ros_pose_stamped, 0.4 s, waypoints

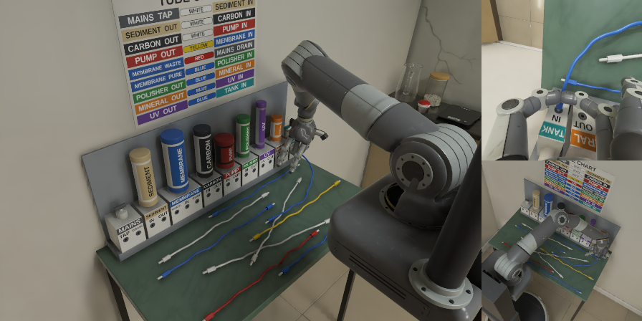R 674 -359 935, 14 -15 -98, -17 97 -17, 0, tips 0 -12 158, 30 112 167, 0 6 159, -30 112 167. Base. Camera -139 623 1715, 65 -53 -55, -63 -78 0
pose: {position: {x: 0.6742, y: -0.3587, z: 0.9353}, orientation: {x: -0.091, y: 0.990, z: -0.082, w: 0.065}}
gripper: {position: 0.0000}
thumb: {thumb_x: 0.0000, thumb_y: -0.0119, thumb_z: 0.1585}
index: {index_x: 0.0303, index_y: 0.1116, index_z: 0.1675}
middle: {middle_x: 0.0000, middle_y: 0.0058, middle_z: 0.1590}
ring: {ring_x: -0.0303, ring_y: 0.1119, ring_z: 0.1667}
base: {forward: 0.0000, left: 0.0000, turn_left: 0.000}

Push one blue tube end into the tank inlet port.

pose: {position: {x: 0.6695, y: -0.3589, z: 0.9353}, orientation: {x: -0.072, y: 0.993, z: -0.084, w: 0.052}}
gripper: {position: 0.0084}
thumb: {thumb_x: 0.0000, thumb_y: -0.0189, thumb_z: 0.1585}
index: {index_x: 0.0303, index_y: 0.1239, index_z: 0.1578}
middle: {middle_x: 0.0000, middle_y: 0.0170, middle_z: 0.1600}
ring: {ring_x: -0.0303, ring_y: 0.1245, ring_z: 0.1568}
base: {forward: -0.0001, left: 0.0000, turn_left: 0.000}
